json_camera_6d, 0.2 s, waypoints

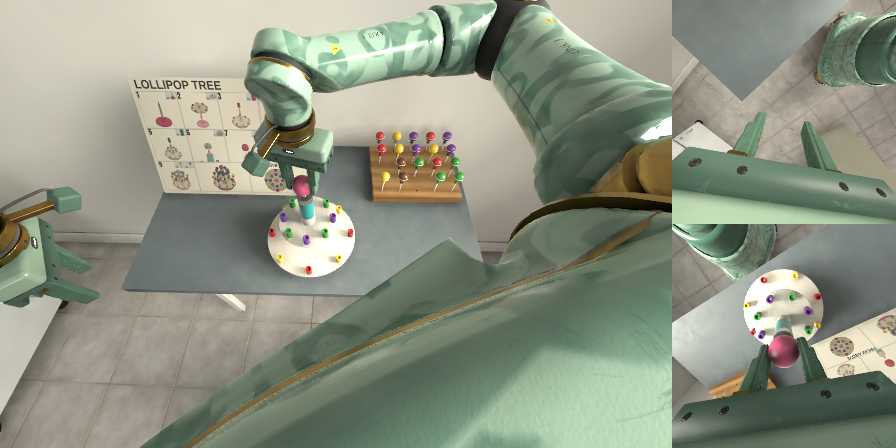R -64 -74 497, 0 50 86, -96 -24 14, 36. L -396 89 417, 0 50 86, 57 71 -42, 48. Base. Head -33 60. Camera 638, 0 -51 -86
{"right": {"position": [-0.064, -0.074, 0.497], "rotation": [-0.279, 0.830, -0.482, -0.960, -0.240, 0.141], "gripper": 0.036}, "left": {"position": [-0.396, 0.089, 0.417], "rotation": [0.823, -0.492, 0.285, 0.568, 0.709, -0.417], "gripper": 0.048}, "base": [0.000, 0.000, 0.000], "head": [-0.583, 1.040]}

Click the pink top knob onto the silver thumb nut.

{"right": {"position": [-0.063, -0.070, 0.501], "rotation": [-0.278, 0.831, -0.481, -0.961, -0.241, 0.139], "gripper": 0.026}, "left": {"position": [-0.396, 0.089, 0.417], "rotation": [0.823, -0.492, 0.285, 0.568, 0.709, -0.417], "gripper": 0.048}, "base": [0.000, 0.000, 0.000], "head": [-0.580, 1.041]}
